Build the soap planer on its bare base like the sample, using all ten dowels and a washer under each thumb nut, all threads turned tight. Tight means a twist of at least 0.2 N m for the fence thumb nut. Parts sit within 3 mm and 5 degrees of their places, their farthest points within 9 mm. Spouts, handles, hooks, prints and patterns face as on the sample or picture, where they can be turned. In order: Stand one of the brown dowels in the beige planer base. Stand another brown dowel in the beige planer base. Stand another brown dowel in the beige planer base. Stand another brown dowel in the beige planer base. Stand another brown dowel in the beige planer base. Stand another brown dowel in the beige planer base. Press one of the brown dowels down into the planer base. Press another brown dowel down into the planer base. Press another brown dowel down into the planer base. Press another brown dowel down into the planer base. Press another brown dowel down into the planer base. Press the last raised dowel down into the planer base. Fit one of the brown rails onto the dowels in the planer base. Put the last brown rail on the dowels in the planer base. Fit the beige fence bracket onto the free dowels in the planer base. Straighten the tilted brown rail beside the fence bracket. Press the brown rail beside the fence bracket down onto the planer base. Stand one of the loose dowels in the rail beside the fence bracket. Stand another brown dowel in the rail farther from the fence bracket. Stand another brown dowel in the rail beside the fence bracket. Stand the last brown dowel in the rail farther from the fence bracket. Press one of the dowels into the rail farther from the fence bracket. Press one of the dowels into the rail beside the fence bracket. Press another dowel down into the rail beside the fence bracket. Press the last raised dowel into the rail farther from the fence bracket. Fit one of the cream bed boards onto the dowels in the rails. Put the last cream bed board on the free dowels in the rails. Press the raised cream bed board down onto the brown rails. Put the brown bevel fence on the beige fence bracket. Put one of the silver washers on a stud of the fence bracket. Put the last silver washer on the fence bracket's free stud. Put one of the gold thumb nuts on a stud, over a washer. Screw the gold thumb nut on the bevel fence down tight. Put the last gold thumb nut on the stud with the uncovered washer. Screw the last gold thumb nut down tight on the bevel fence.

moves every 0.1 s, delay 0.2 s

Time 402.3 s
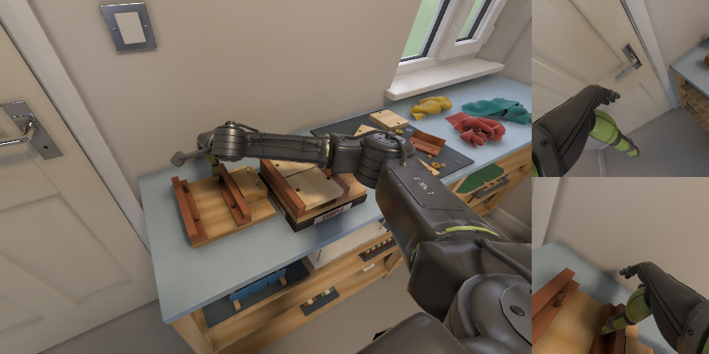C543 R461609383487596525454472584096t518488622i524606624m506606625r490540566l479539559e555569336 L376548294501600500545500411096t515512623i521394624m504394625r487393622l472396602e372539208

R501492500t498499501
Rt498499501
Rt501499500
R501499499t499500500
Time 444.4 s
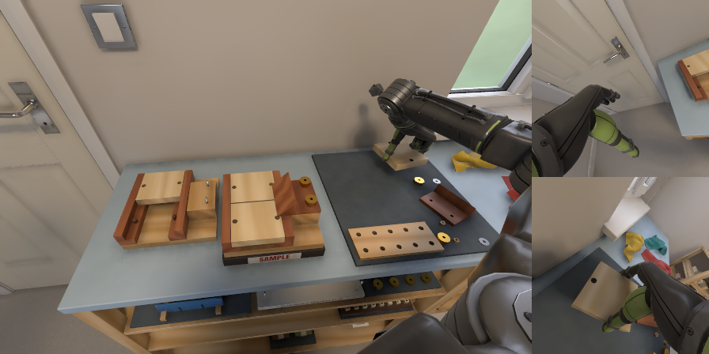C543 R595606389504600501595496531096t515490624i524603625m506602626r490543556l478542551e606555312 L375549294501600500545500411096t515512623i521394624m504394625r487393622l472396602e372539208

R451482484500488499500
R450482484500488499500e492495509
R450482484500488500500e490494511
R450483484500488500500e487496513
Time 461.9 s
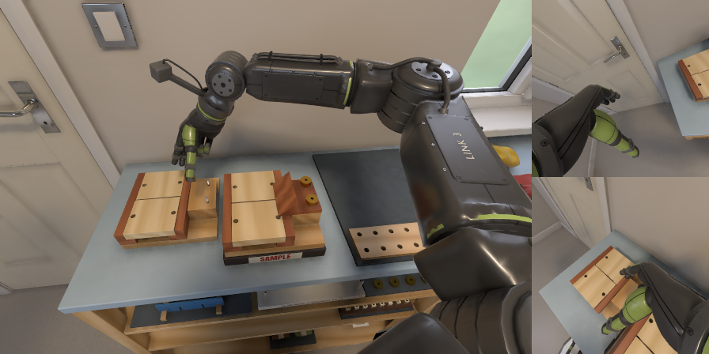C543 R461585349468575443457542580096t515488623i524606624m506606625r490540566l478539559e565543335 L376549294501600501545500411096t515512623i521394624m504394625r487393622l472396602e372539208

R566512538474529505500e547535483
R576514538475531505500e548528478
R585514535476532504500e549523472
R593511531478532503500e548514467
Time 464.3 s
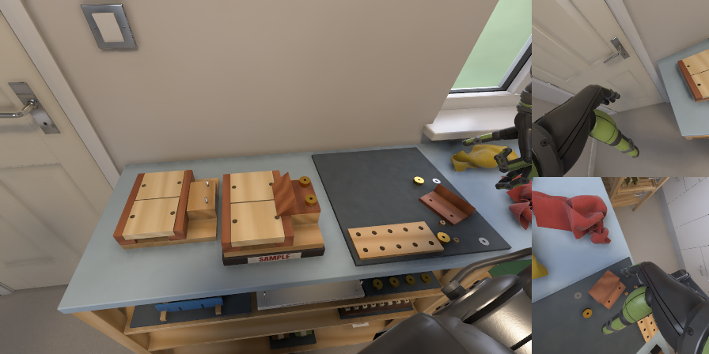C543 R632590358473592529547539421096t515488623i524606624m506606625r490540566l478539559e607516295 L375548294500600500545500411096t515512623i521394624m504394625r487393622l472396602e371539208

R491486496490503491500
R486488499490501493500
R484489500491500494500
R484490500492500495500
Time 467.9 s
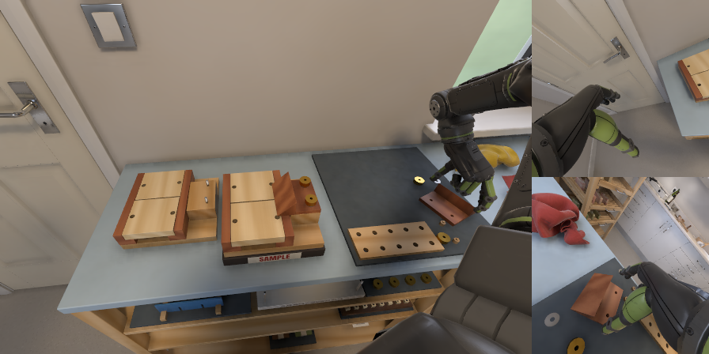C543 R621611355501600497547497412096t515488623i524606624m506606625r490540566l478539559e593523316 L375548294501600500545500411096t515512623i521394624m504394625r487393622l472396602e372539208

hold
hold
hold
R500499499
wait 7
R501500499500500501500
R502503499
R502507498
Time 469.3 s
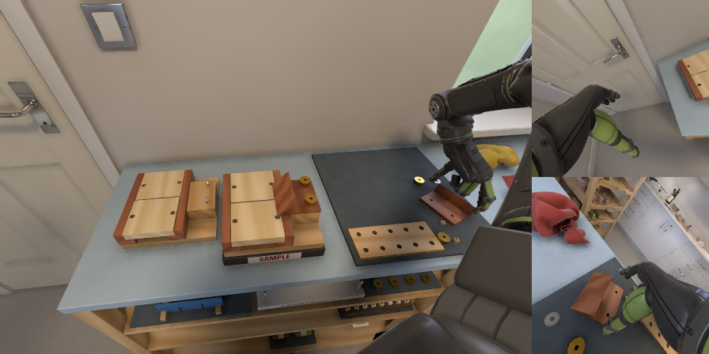C543 R621611355501600497547497412096t515488623i524606624m506606625r490540566l478539559e594523316 L375548294501600500545500411096t515512623i521394624m504394625r487393622l472396602e372539208

R501510499
R500511499
R500511499
R499511499
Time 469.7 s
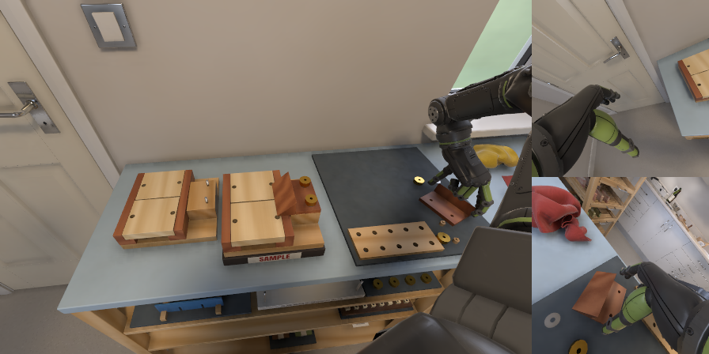C543 R621615354500600497547497412096t515488623i524606624m506606625r490540566l478539559e594526317 L375548294501600500545500411096t515512623i521394624m504394625r487393622l472396602e372539208

R499511499
R500510499
R500509499
R500507499
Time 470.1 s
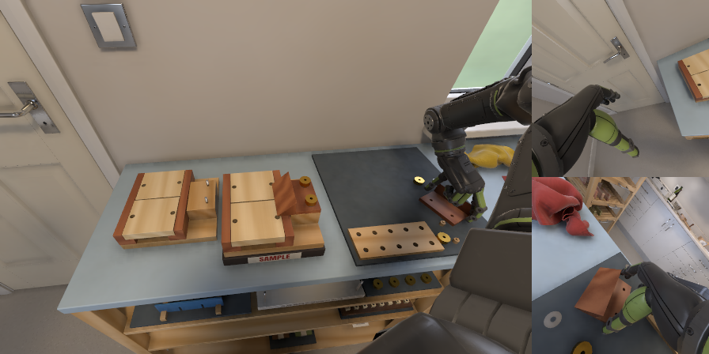C543 R621621354500600497547497412096t515488623i524606624m506606625r490540566l478539559e594529318 L375548294501600500545500411096t515512623i521394624m504394625r487393622l472396602e372539208

R500504499
R500501499
hold
hold
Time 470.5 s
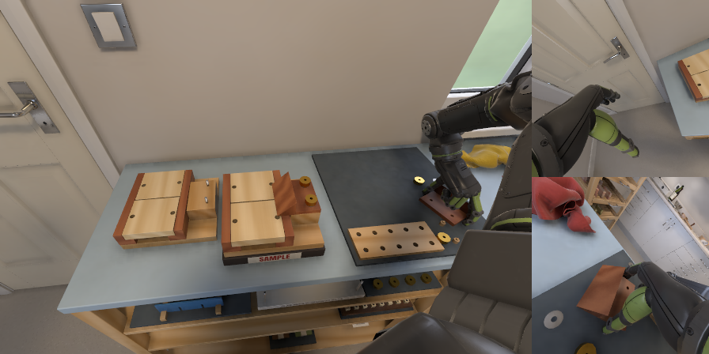C543 R621623354500600497547497412096t515488623i524606624m506606625r490540566l478539559e594531319 L375548294501600500545500411096t515512623i521394624m504394625r487393622l472396602e372539208

Rt500510501i500495501m500494500
hold
Rt500507501i500495501m500494500
Rt500508502m500497501
Rt500515503i499491503m500492501r500500498l501501498
Rt500525503i499487503m500488501r500500497
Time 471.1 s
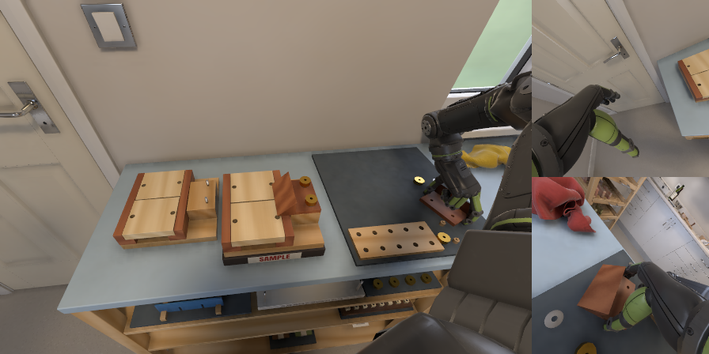C543 R621623354500600497547497412096t515492623i524604625m506603625r490540566l478539559e594531319 L375548294501600500545500411096t515512623i521394624m504394625r487393622l472396602e372539208

Rt500526503i499486503m500487501l501500497
Rr500500497l501500497
Rr500500497
Rr500500497l500500498
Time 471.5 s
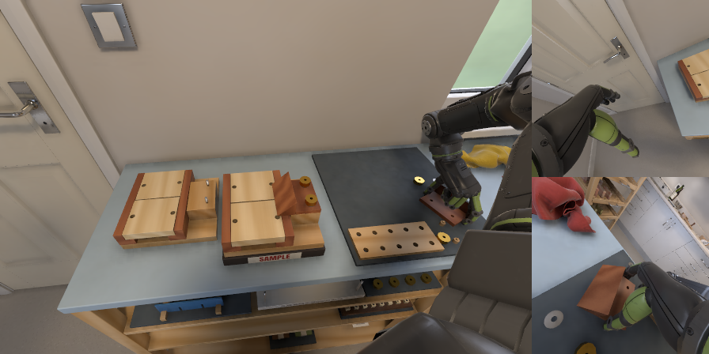C543 R621623354500600497547497412095t515492624i524602625m506602625r490540563l479539557e594531319 L375548294501600500545500411096t515512623i521394624m504394625r487393622l472396602e372539208

Rr500500497l500500498
R500496499
R500482499r500501497l500501498
R500465499e499479492
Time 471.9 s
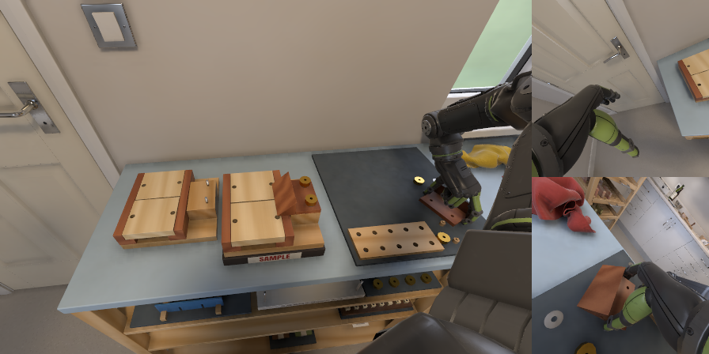C543 R621623354500600497547497412095t515492624i524602625m506602625r491540559l479539554e594531319 L375548294501600500545500411096t515512623i521394624m504394625r487393622l472396602e372539208

R499456499e498474490
R499455498t501526503r499501499l500501499e498476489
R500455498e498478489
R500456498e498480490
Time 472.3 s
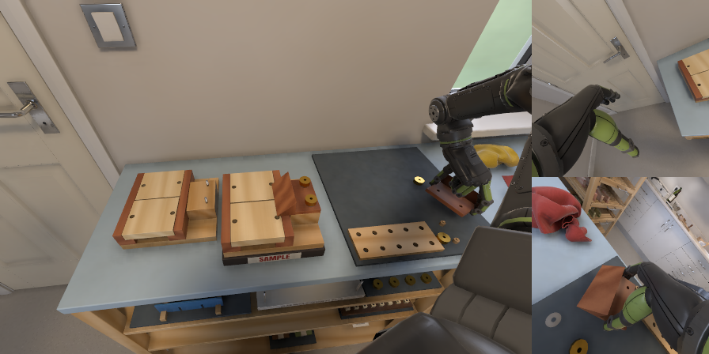C543 R621609354500600497547498412095t515492624i524602625m506602625r491541557l479540552e594521314 L375549294501600500545500411096t515512623i521394624m504394625r487393622l472396602e372539208

R500456499r500501499l500501499e496481491
R500457499e495482492
R500456499e494483492
R500459499
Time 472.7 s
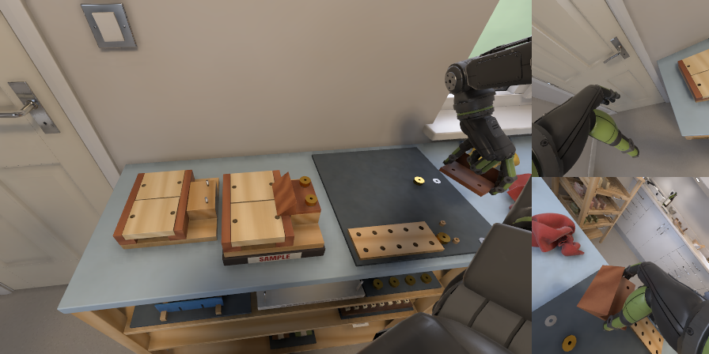C543 R621590354500600497547497412095t515492624i524602625m506602625r490542556l478542551e592512310 L375548294501600500545500411096t515512623i521394624m504394625r487393622l472396602e372539208

R499475498
hold
R500499499
hold
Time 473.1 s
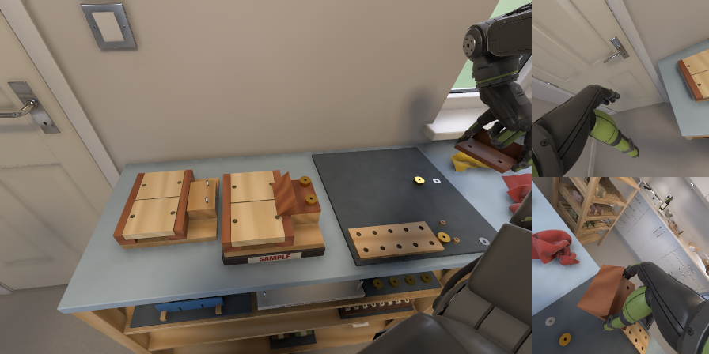C543 R621577354500600497547498412095t515492624i524602625m506602625r490542556l478542551e591508308 L375549294501600500545500411096t515512623i521394624m504394625r487393622l472396602e372539208

hold
R498499499500497500500
R495498500500494500500
R493497501500490500500
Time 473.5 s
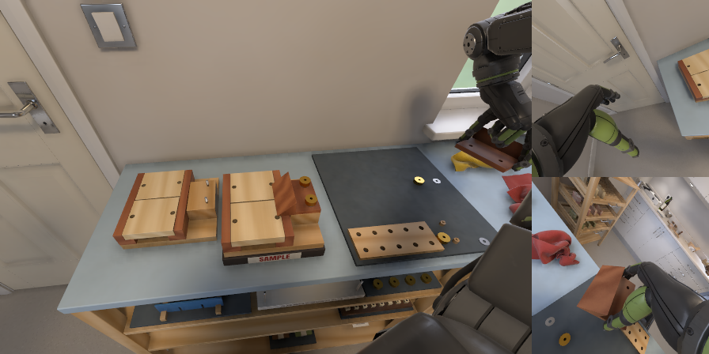C543 R621577354500600497547497412095t515492624i524602625m506602625r490542556l478542551e591508307 L375548294501600500545500411096t515512623i521394624m504394625r487393622l472396602e372539208

R491498501500487500500
R489497502500484500500
R488497503500482500500
R488497502500482500500
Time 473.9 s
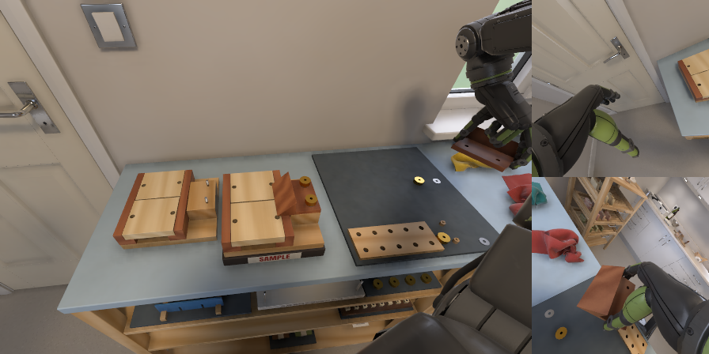C543 R618577355500600497561497421095t515492624i524602625m506602625r490542556l478542551e590505305 L375548294501600500545500411096t515512623i521394624m504394625r487393622l472396602e372539208

R488497502500482500500
R488497502501481500500t502526503m499488501r500501500e508496488
R487498503501481500500
R488498502500481501500e508499490
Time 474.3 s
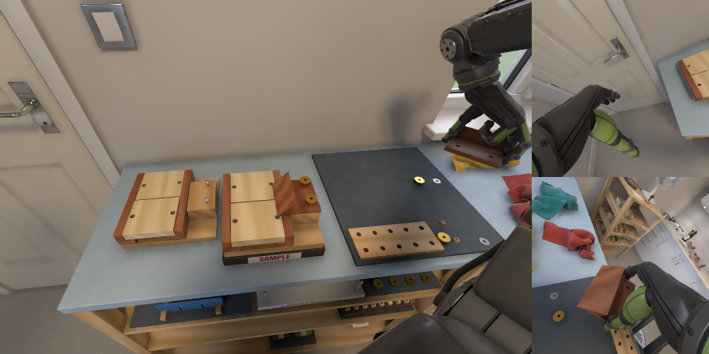C543 R613576357501600497581497441095t515492624i524602625m506602625r490542556l478542551e591502301 L375548294501600500545500411096t515512623i521394624m504394625r487393622l472396602e372539208

R488497502500481501500e511502490
R488498502500482500500e511502490
R488498503500482500500
R488498503500481500500
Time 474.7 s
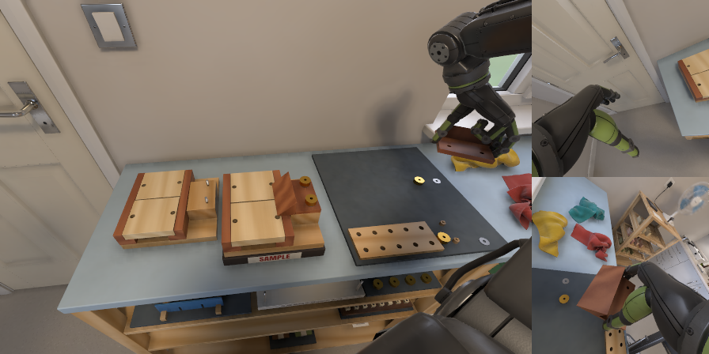C543 R608576358501600497594498466095t516492624i523602625m506602625r490543556l478542551e595502297 L375548294501600500545500411096t515512623i521394624m504394625r487393622l472396602e372539208

R487497503500481500500
R487497503500482500500t500526503
R488497502500482501500
R488498502500481501500
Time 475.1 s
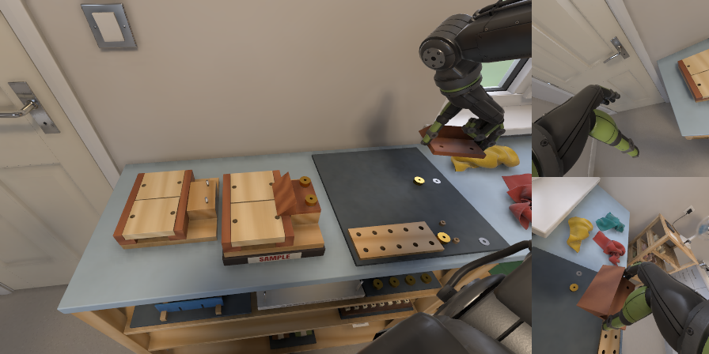C543 R602576360502600497600498494095t516492624i523602625m506602625r490543556l478542551e596501293 L376549294501600500545500411096t515512623i521394624m504394625r487393622l472396602e372539208

R488498503501481500500
R488498503501481500500
R488497502500482501500
R488497502500482501500t499525502i500487503m500488500
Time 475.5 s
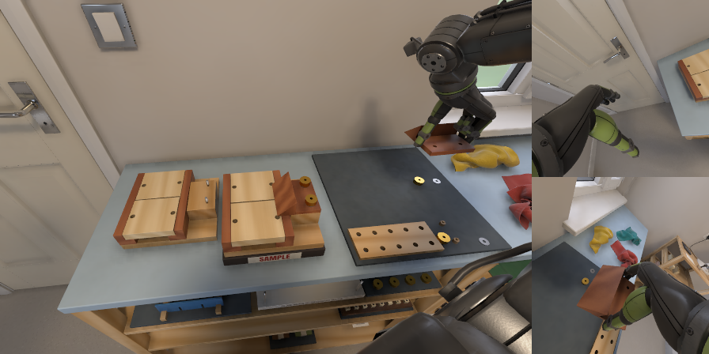C543 R597575362502600498598498522095t516492624i523602625m506602625r490543556l478542551e599501289 L375549294501600500545500411096t515512623i521394624m504394625r487393622l472396602e372539208

R488498503500481500500
R488498503500481500500e505501492
R488498503500481500500
R488497502500482500500
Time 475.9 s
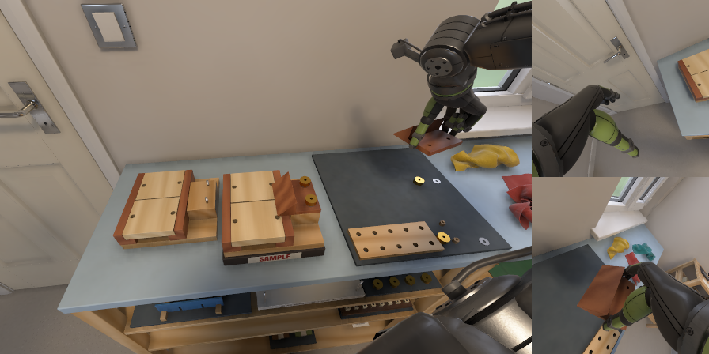C543 R592575363502600498587499549095t515493624i524603625m506602625r490543556l478542551e602502286 L375549294501600500545500411096t515512623i521394624m504394625r487393622l472396602e372539208

R488498503500482501500
R488498503500481501500
R488498503501481500500
R488498503501481500500
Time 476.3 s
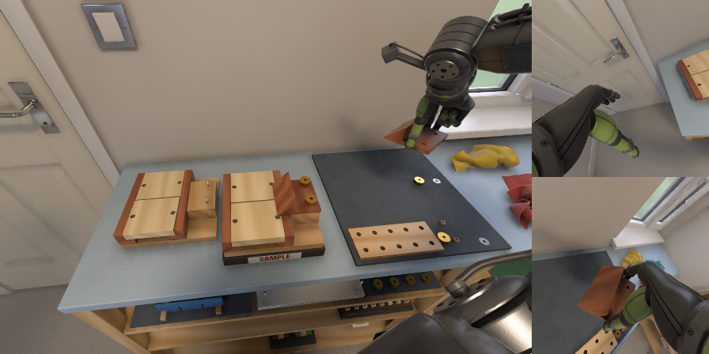C543 R586574365502600499571500571095t514493624i524603625m506602625r490543556l478542551e606504283 L375549294501600500545500411096t515512623i521394624m504394625r487393622l472396602e372539208

R488497503500482500500
R488497503500482501500
R488498503500481501500
R488498503500481500500e506507497
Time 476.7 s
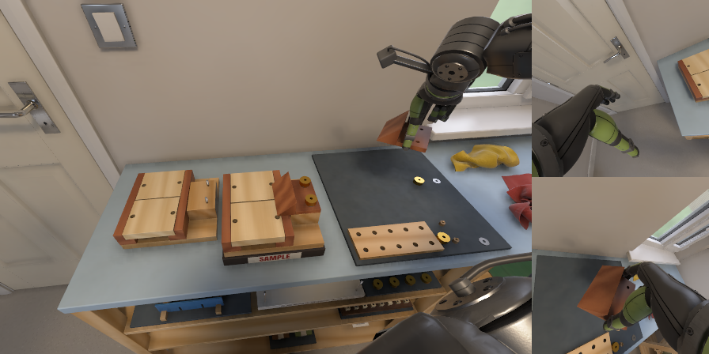C543 R581574366502600499548499588095t514493624i524603625m506602625r490543556l478542551e609508281 L375548294501600500545500411096t515512623i521394624m504394625r487393622l472396602e372539208

R488498503500482500500t502525503
R488497502500482500500
R488497503500481501500
R488498503500481501500
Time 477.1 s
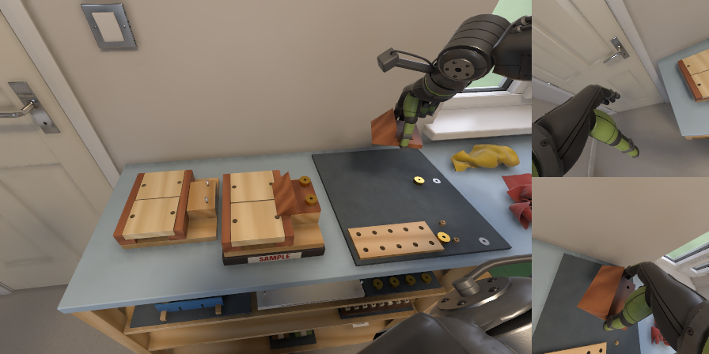C543 R576573368502600500521500598095t515492624i524602625m506602625r490543556l478542551e612512280 L375548294501600500545500411096t515512623i521394624m504394625r487393622l472396602e372539208

R488498503500481500500
R488498503500481500500
R488498503500481500500
R488497503500482501500
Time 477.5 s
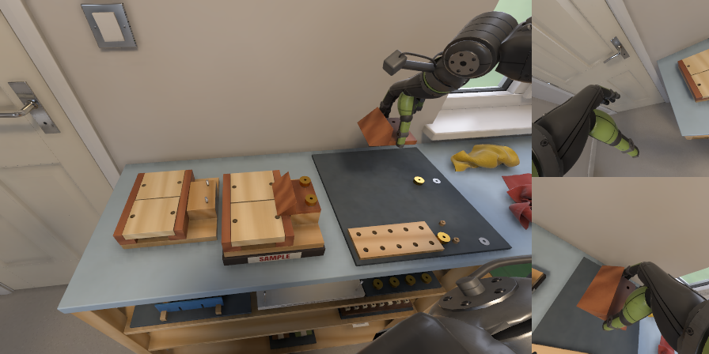C543 R570573370501600500493500600095t515492624i524602625m506602625r490543556l478542551e615518282 L375548294501600500545500411096t515512623i521394624m504394625r487393622l472396602e372539208

R488497503500483501500
R490498502500485500500
R492499501500487500500
R494499501500490500500
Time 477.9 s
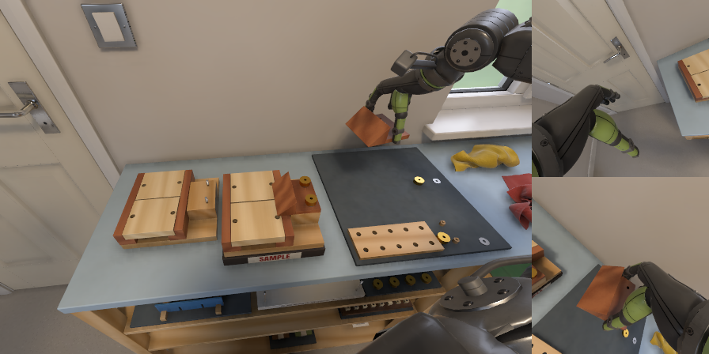C543 R565572371500600500467500594095t515492624i524602625m506602625r490543556l478542551e617525286 L375548294501600500545500411096t515512623i521394624m504394625r487393622l472396602e372539208

R495498501500494500500
R498498500500497500500
hold
hold
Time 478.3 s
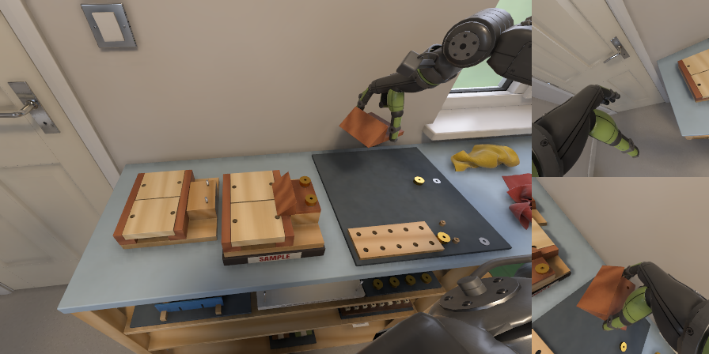C543 R563572372500600500455500589095t515492624i524602625m506602625r490543556l478542551e617528288 L375548294501600500545500411096t515512623i521394624m504394625r487393622l472396602e372539208

Rt500525503m500488501
hold
R499500499
R499502498500501500500
R499505496500502500500e503505498
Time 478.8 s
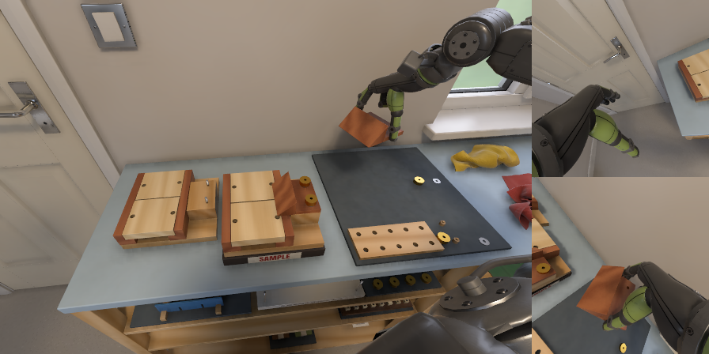C543 R563572372500600500455500589095t515492624i524602625m506602625r490543556l478542551e617528288 L375548294501600500545500411096t515512623i521394624m504394625r487393622l472396602e372539208

R499508495501503500500e505512498
R496513493500503500500e505518501
R491517492500504500500e504524505
R484518493500504500500e503529509
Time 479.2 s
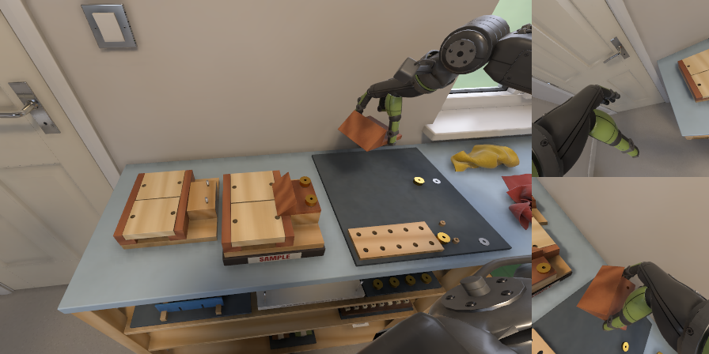C543 R562576370500600500458500591095t515492624i524602625m506602625r490543556l478542551e619533288 L375549294501600500545500411096t515512623i521394624m504394625r487393622l472396602e372539208

R476517493500503500500e499533516
R470513494500503500500e495536523
R466507496
R464502497500501500500e483531532
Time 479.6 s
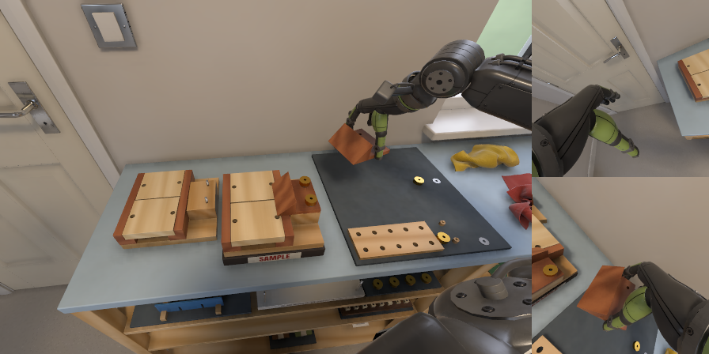C543 R554583367500600500462500593095t515492624i524602625m506602625r490543556l478542551e618547294 L375548294501600500546500411096t515512623i521394624m504394625r487393622l472396602e372539208

R463498497500501500500e479524532 Le500500499
R463492498e477516532
R464488497500501500500e475510531
R468485497500502500500e475504528
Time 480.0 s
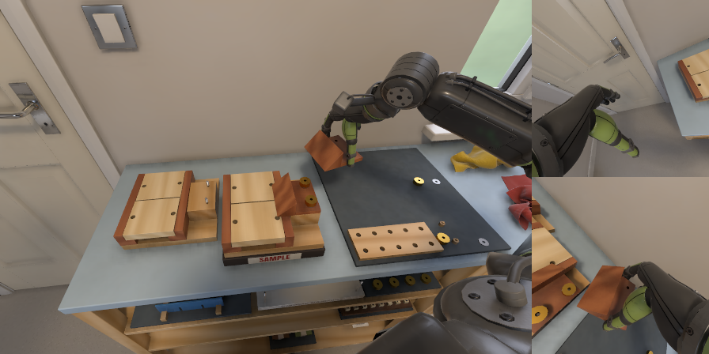C543 R539584366500600500464500593095t515492624i524602625m506602625r490543556l478542551e610558308 L375549294501600500545500411096t515512623i521394624m504394625r487393622l472396602e372540208

R473484497e478499523
R477486497501501501500e481498518
R483488497e483497514
R489490497500501500500e488496510
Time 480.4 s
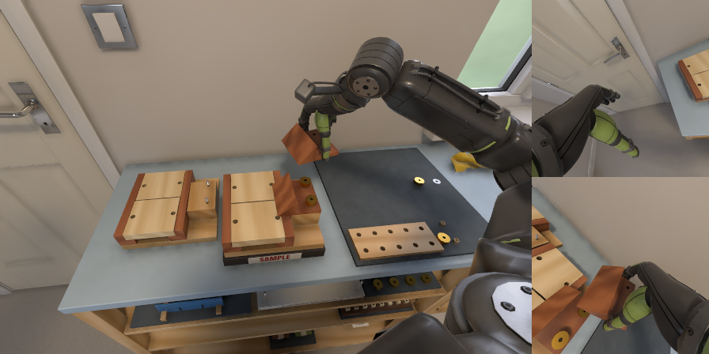C543 R526578365500600500466500594095t515492624i524602625m506602625r490543556l478542551e600558318 L376549294501600500546500411096t515512623i521394624m504394625r487393622l472396602e372539208

R494494498
hold
hold
hold
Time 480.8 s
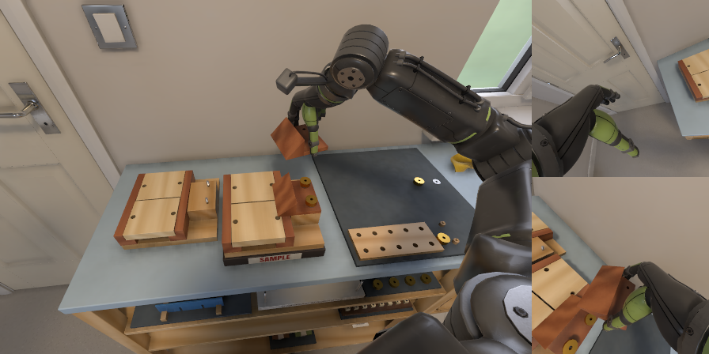C543 R521576365500600501467499594095t515492624i524602625m506602625r490543556l478542551e597557321 L376549294501600500545500411096t515512623i521394624m504394625r487393622l472396602e372539208

hold
R501495499
R500491499
R493491498
R485494497500501500500
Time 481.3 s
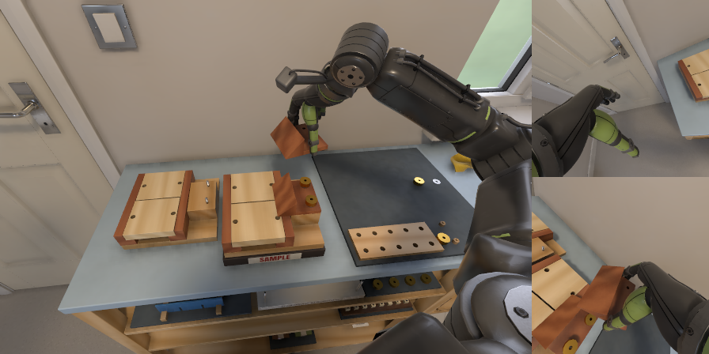C543 R521574365500600501467499594095t515492624i524602625m506602625r490543556l478542551e597557321 L376549294501600500545500411096t515512623i521394624m504394625r487393622l472396602e372539208

R475503495500503500500
R466512494500504500500
R459517492501504500500
R456519492501504500500
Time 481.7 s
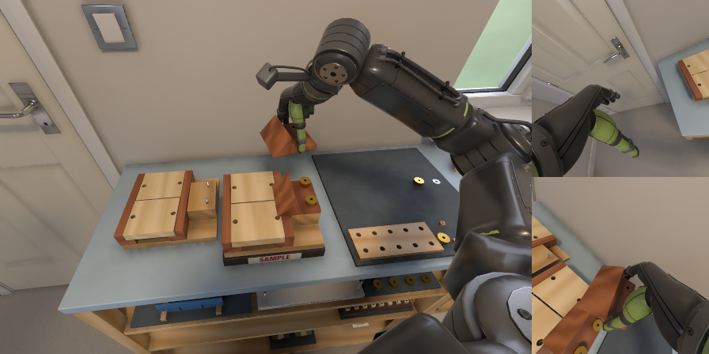C543 R511576363500600501471500596095t515492624i524602625m506602625r490543556l478542551e587559327 L376549294501600500545500411096t515512623i521394624m504394625r487393622l472396602e372539208

R455520492501504500500
R455521492500504500500e458508514
R455521491500504500500e457508511
R455520492501504501500e454509508
